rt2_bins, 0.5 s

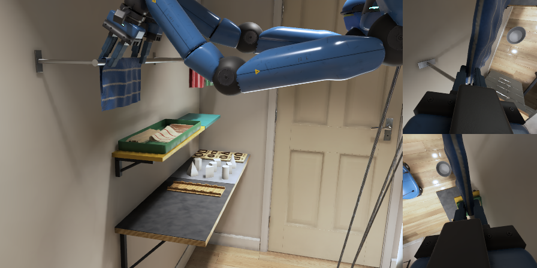R 776 -41 1449, 31 -1 -95, 95 -2 31, 21. L 778 156 1448, 53 -1 -85, -85 2 -53, 21. Base. Camera 286 1068 1468, 23 -95 -22, -97 -24 2

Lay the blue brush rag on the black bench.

0 127 128 132 128 129 128 209 126 128 131 128 128 128 209 128 128 128
